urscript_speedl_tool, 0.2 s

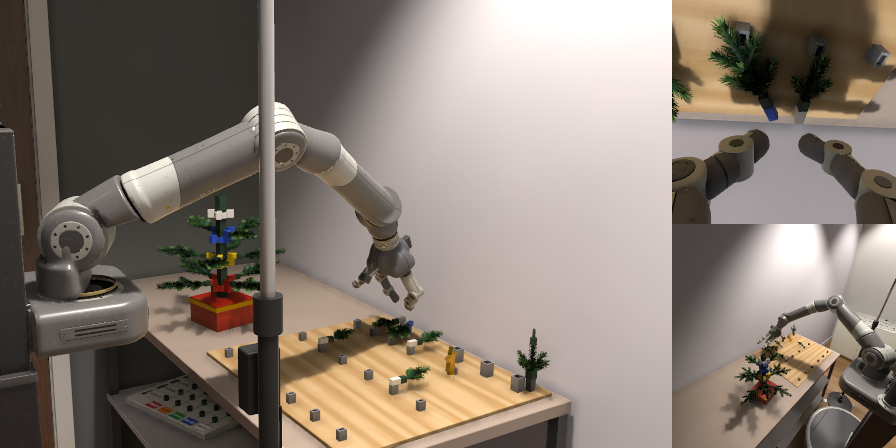R 165 572 1822, 24 88 40, -66 -15 73, 26, tips 0 -25 176, 30 125 157, 0 23 178, -30 124 157. Base. Camera 1436, 0 21 98, 100 -1 0

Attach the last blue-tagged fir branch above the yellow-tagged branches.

speedl(in_tool([0.045, -0.078, 0.108, -0.07, -0.08, -0.16]), a=5)
rq_move(212)
set_thumb([0.000, 0.000, 0.000])
set_index([0.000, 0.000, 0.000])
set_middle([0.000, 0.000, 0.000])
set_ring([0.000, 0.000, 0.000])
set_base([0.000, 0.000, 0.00])
